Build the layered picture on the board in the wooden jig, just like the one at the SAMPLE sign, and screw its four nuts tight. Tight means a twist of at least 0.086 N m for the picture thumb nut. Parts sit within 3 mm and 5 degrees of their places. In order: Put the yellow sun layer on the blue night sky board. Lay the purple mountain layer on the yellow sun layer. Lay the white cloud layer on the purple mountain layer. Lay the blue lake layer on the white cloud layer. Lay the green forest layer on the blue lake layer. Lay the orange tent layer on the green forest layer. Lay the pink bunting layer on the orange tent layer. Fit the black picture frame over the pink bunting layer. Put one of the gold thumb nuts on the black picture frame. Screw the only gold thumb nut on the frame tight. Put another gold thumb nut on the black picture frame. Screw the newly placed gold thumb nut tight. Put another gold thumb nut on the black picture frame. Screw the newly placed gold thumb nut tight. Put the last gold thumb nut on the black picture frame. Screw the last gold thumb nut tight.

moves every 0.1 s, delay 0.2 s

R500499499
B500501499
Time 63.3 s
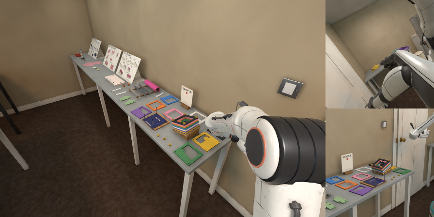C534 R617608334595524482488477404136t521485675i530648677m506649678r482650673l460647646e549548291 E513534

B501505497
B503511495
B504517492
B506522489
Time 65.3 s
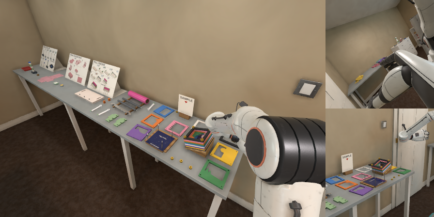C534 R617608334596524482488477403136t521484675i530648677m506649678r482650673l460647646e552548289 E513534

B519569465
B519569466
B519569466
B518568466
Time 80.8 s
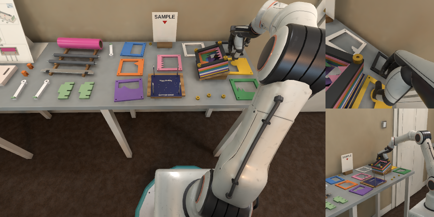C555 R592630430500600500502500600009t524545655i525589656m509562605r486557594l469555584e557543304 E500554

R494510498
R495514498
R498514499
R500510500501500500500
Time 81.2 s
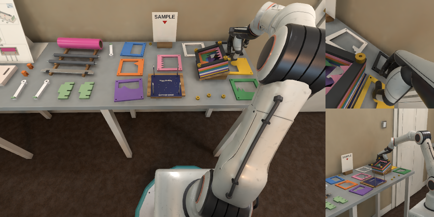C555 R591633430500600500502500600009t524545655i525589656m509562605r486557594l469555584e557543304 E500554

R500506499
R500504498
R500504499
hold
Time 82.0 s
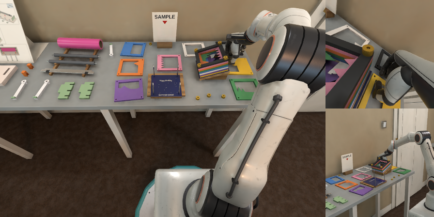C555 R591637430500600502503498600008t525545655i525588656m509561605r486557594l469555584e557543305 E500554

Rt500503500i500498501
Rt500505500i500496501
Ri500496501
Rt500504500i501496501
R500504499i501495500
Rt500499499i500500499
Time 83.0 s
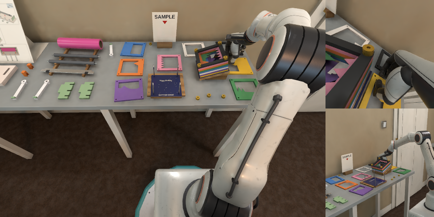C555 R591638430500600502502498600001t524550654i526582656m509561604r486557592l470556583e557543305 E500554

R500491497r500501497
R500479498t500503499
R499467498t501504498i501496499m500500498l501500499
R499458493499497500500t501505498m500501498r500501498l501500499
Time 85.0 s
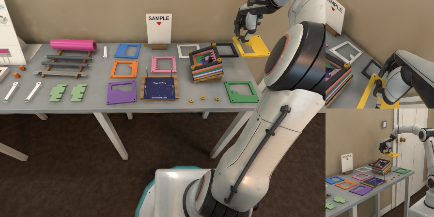C555 R590602422500600501489499599001t525550655i526581657m509563590r486561580l469559573e553538294 E500554

B524454500
B520461499
B514472499
B507486500
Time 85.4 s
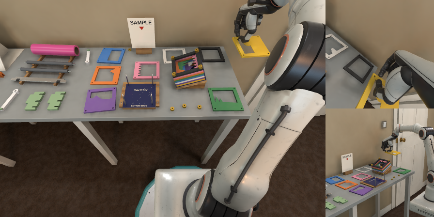C555 R590602422499600500489500599001t525550655i526581657m509563589r486561579l469559572e553538295 E500554

hold
hold
hold
hold
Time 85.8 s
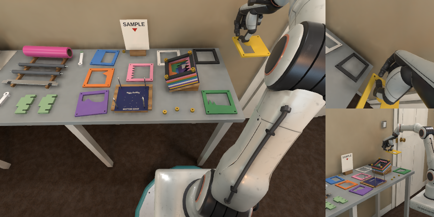C555 R590602422500600500488500599001t525550655i526581657m509563589r486561579l469559572e555538296 E500554

R491499494500504500500
R479498488500508500500
R467496482501513500500
R459496477500517500500
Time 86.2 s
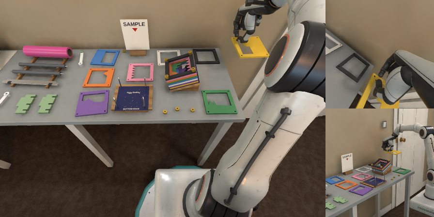C555 R584602419499600501497499600001t525550655i526581657m509563589r486561579l469559572e552536291 E500554

R454496474500519500500
R454496474500519499500
R453497474499519500500
R453497474499519500500
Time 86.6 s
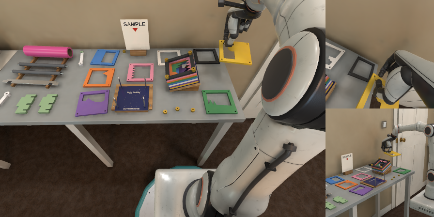C555 R567601409499600502523499597001t525550655i526581657m509563589r486561579l469559572e542530274 E500554

R453497474499519500500
R452497474498520500500
R452497473498520500500
R452497473499520500500
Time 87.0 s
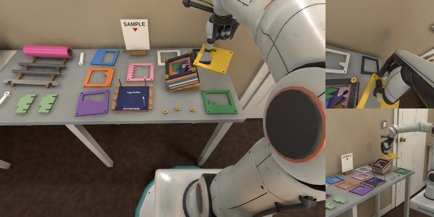C555 R544600397500600502554499584001t525550655i526581657m509563589r486561579l469559572e539529263 E500554

R452497473498520501500
R452498474498520501500
R452499474498520501500
R452499473497520501500
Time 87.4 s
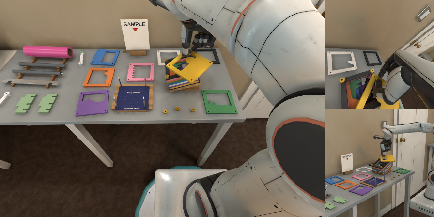C555 R523598385500600504578498563001t525550656i526581657m509563589r486561579l469559572e538529262 E500554

R452500473497520501500
R452502474498520501500
R452508474498522501500
R453514475498523501500
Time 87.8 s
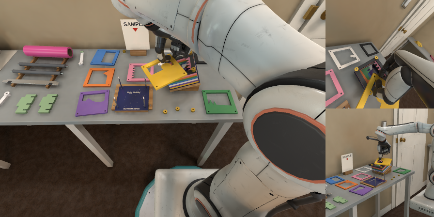C555 R505598375500600504592498540001t525550656i526581657m509563589r486561579l469559572e533529269 E500554

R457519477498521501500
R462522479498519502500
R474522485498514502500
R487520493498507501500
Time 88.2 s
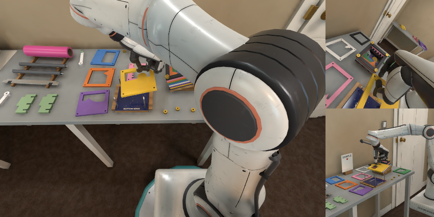C555 R484607364501600504600499505001t525550656i526581657m509563589r486561579l469559572e522532279 E500554

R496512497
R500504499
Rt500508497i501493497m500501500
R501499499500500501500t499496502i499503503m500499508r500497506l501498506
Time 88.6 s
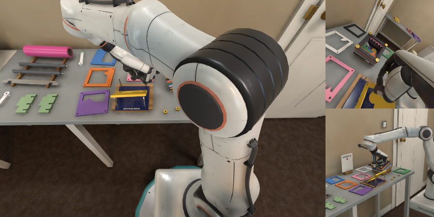C555 R482611363501600503600499502000t526558652i527574654m509563589r486561579l469559572e519534281 E500554

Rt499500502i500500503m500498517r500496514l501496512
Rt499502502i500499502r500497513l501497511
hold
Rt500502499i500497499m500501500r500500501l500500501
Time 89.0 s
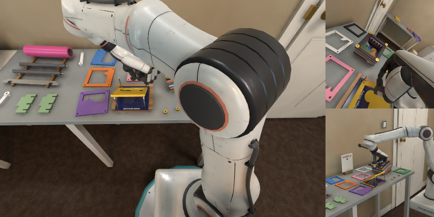C555 R482611363500600503600500502000t524557655i527575657m509561605r486557593l470555584e519534281 E500554

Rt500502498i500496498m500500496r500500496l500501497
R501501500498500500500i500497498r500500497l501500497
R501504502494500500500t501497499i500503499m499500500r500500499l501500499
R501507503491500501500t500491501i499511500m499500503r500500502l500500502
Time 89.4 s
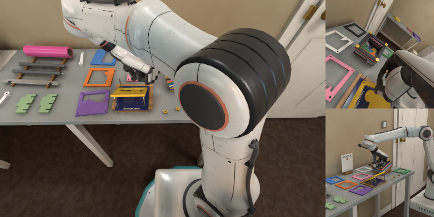C555 R482611363500600502600500502000t524557655i526574657m509562602r486557591l470556582e519534282 E500554

R500508503489500501500t500488502i498513500r500500503
R501508503489501501500t500491500m500500502l500500502
R500509504489501500500
R501509504489500500500t500499499
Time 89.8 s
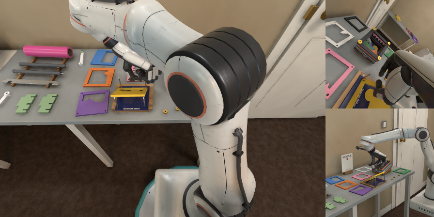C555 R482615364499599486600501501007t524546655i525587656m509562605r486557593l470556584e515537289 E500554

R501509503489500501500i500501500
R501509503489501501500
R500509503489501501500
R500509503488500501500
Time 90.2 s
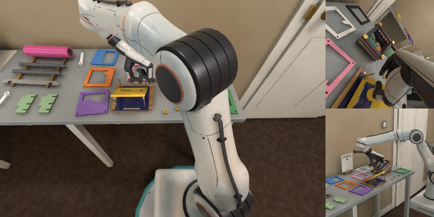C555 R482619365498595469600502500009t524545654i525588657m509562605r486557594l470556585e511542297 E500554

R501508503489500501500
R501507502491501500500
R501504501
R501501500499500501500
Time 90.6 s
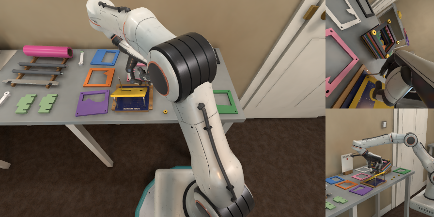C555 R482622365497589454600502499009t524545654i525589657m509562605r486557594l470556585e508548306 E500554

hold
hold
R500503499
R500508498
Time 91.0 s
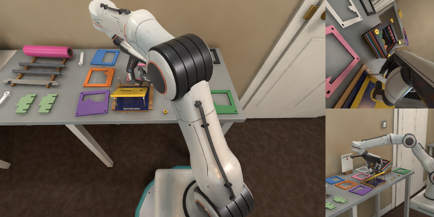C555 R482623365497588453600503499009t524545654i525589657m509562605r486557594l470556585e508549306 E500554

R500510498
R500509499
R501507499
R501505498
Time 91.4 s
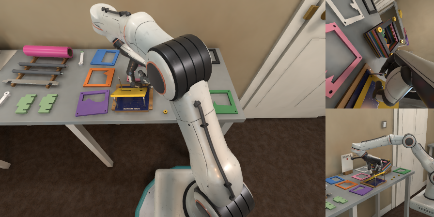C555 R481628365497588453600503499009t524545654i525589657m509562605r486557594l470556585e507549307 E500554

R501504498
R501504498501499500500
hold
hold
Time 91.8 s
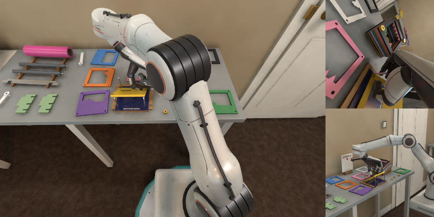C555 R481630365497588453600503500009t524545654i525589657m509562605r486557594l470556585e507549307 E500554

hold
hold
hold
R502499499
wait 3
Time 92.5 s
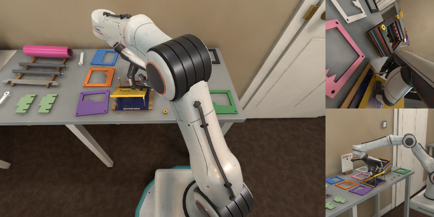C555 R482630365497588453600503500009t524545654i525589657m509562605r486557594l470556585e507549306 E500554

Rt500505500i500495500
hold
Ri501495500
Rt500503500i501495500
Ri501495500
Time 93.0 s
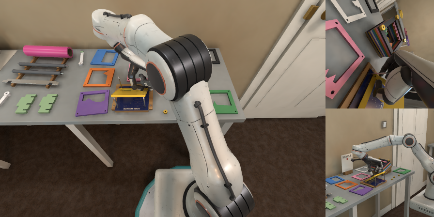C555 R482630365497588453600503500002t524549654i526584657m509561605r486557594l470556585e507549306 E500554

Rt500499499i500498499
Rt501504497i501495496m500500497r500500497l500500497
Rt501509495i501491494m500500495r500500496l501500496
R501498499t501511495i501491495r500500496l501501496
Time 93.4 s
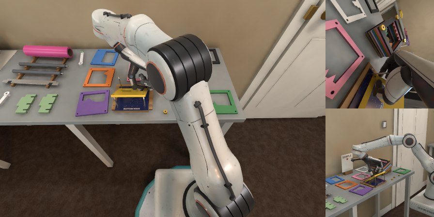C555 R482630365497588454600503500001t524549654i526582656m509561604r486557593l470556584e507549306 E500554

R501495498i502490495m500500495r500500496l501501496
R501493498t502511495m500500496r500500496
R501493498i502489495m500500496r500501496l500501497
R501493497m500500496r500501496l500501497
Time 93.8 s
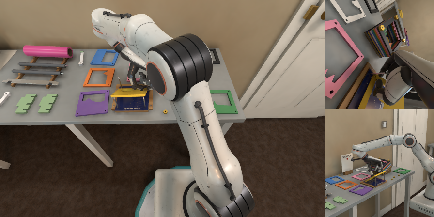C555 R482628364497589454600503500001t525550654i526581656m509562598r486557587l470557578e508548306 E500554

R500491497t501512495m500500496r499501496l500501497
R501490497m500500496r499501496l500501497
R501490497m500501496l500501497
R501490497r500502498l500501498
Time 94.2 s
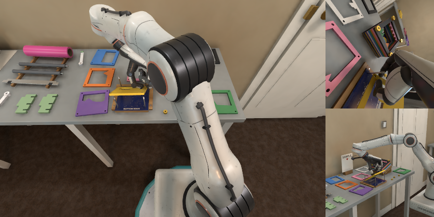C555 R482624363497589454600503500001t525550654i526581656m509562592r486558582l469558574e508547305 E500554

R501490497
R501492497m500501499r500502499
R501496498
hold
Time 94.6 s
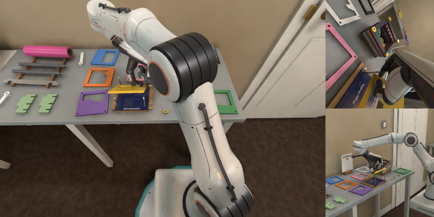C555 R482621362497589454600503500001t525550654i526581656m509563590r486560580l469559573e509546304 E500554

R501499499
hold
R501496499502500500500
R501492498507500500500
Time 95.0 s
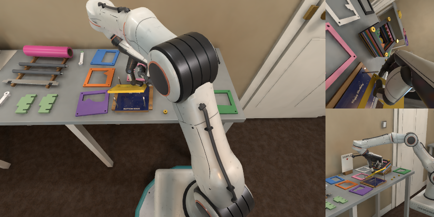C555 R482621362497589454600503500001t525550654i526581656m509564589r486560580l469559573e509546304 E500554

R501488497512500500500
R501486496515500501500
R502487497515500501500
R502488497515499501500
